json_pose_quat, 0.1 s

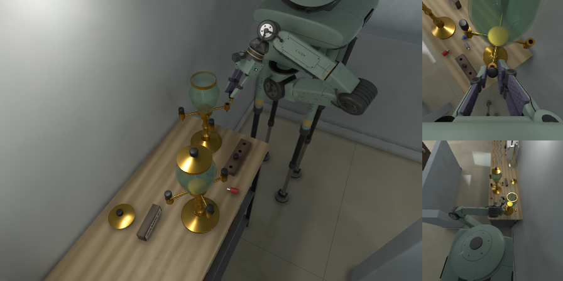R 473 -92 258, 47 -24 -85, -45 -89 1, 20. Base. Camera 1170 336 922, -52 -40 -76, -60 80 -1
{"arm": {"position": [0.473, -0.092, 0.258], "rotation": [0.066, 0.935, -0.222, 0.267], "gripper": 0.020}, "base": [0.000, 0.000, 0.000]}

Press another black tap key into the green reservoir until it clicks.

{"arm": {"position": [0.473, -0.092, 0.259], "rotation": [0.066, 0.935, -0.223, 0.267], "gripper": 0.012}}
